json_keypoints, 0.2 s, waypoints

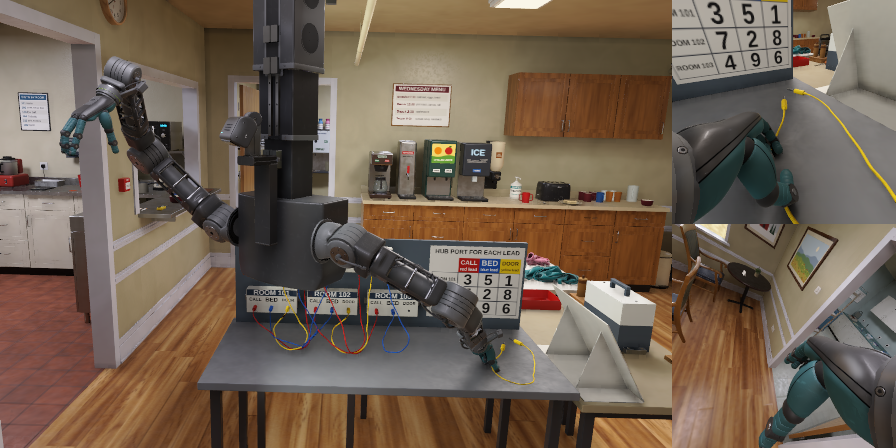R 470 -252 738, 0 0 -100, 100 0 0, 96, tips 15 -12 123, 21 106 124, 4 106 125, -13 107 122. L -466 563 -3, -21 46 -86, 91 41 0, 16, tips 17 -26 107, 17 -68 108, 7 -44 74, -10 -40 66. Base. Camera 1198 952 812, -82 -53 -19, -55 84 3
{"right": {"points": [469.7, -251.9, 858.0, 411.7, -251.8, 738.0, 527.7, -251.8, 738.0], "thumb": [14.9, -12.0, 123.1], "index": [21.1, 105.7, 124.2], "middle": [3.9, 106.3, 125.3], "ring": [-12.5, 106.7, 121.6]}, "left": {"points": [-440.6, 508.1, 101.0, -449.3, 570.2, -2.8, -481.7, 555.6, -2.7], "thumb": [17.5, -25.6, 106.7], "index": [17.0, -68.2, 108.1], "middle": [6.6, -44.0, 74.3], "ring": [-9.7, -40.1, 65.7]}, "base": [0.0, 0.0, 0.000]}

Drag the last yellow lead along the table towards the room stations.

{"right": {"points": [470.1, -252.5, 858.5, 412.2, -252.5, 738.5, 528.2, -252.5, 738.6]}, "left": {"points": [-413.8, 474.5, 97.4, -425.2, 535.7, -6.7, -457.2, 518.8, -6.9], "thumb": [16.3, -25.3, 106.9], "index": [16.5, -69.2, 108.1], "middle": [6.6, -44.0, 74.4], "ring": [-9.8, -40.6, 65.6]}, "base": [-0.1, -0.1, 0.001]}
